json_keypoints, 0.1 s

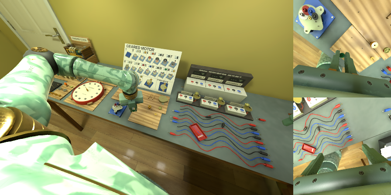R 519 -355 232, 0 0 -100, 0 -100 0, 110. L 390 263 71, 0 -1 -100, 65 -76 1, 15. Base. Camera 147 39 531, 58 33 -74, 49 -87 0
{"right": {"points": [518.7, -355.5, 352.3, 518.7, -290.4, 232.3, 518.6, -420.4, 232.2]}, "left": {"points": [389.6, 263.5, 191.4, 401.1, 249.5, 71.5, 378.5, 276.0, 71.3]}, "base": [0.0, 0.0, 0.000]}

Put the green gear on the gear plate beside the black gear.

{"right": {"points": [518.7, -355.5, 352.2, 518.7, -290.4, 232.3, 518.7, -420.4, 232.2]}, "left": {"points": [388.4, 312.9, 192.9, 397.3, 302.7, 72.9, 378.9, 323.6, 73.0]}, "base": [0.1, 0.0, 0.000]}
